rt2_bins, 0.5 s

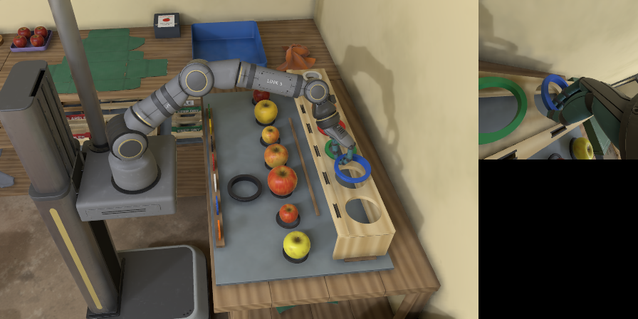R 656 -83 170, 0 -1 -100, 64 -77 1, 6, tips 13 28 104, 18 46 106, 4 47 106. Base. Camera 279 -925 1028, 7 71 -70, 99 -10 0

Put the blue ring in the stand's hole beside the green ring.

0 127 128 127 128 128 128 255 128 128 128 128 128 128 128 128 128 128 128 128
